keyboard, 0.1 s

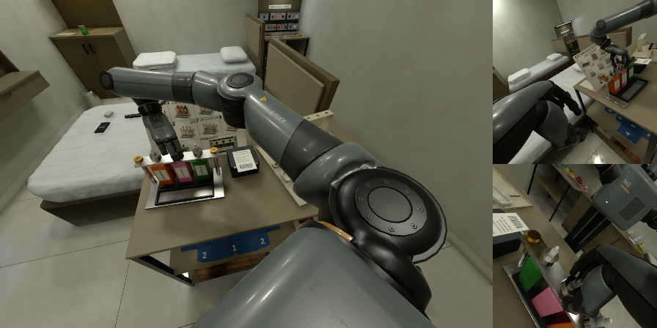R -247 398 416, -1 100 -2, 53 -1 -85, 39, tips 17 19 123, 26 75 125, 6 74 125, -13 40 67. L -628 262 149, 34 94 6, -15 12 -98, 12, tips 17 -26 124, 25 -67 125, 6 -44 75, -13 -40 66. Base. Head -38 48. Camera 565, 0 74 67, 100 0 0

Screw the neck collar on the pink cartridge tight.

R> r1 q8
